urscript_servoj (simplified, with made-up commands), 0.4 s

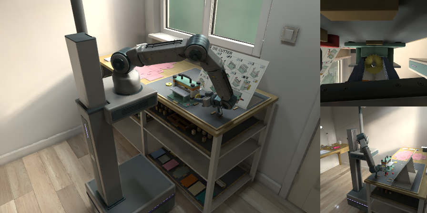R joints 62 70 19 89 26 80 22, 428 -195 65, 5 94 -34, -100 1 -9, 41. Torso joints 587. Base. Camera -490 -985 738, 53 67 -52, 78 -63 -2
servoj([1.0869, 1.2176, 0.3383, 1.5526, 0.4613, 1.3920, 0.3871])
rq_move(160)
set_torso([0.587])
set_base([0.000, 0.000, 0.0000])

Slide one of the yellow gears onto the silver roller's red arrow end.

servoj([1.0826, 1.2095, 0.3426, 1.5830, 0.4690, 1.3677, 0.3818])
rq_move(183)
set_base([0.000, 0.000, -0.0003])
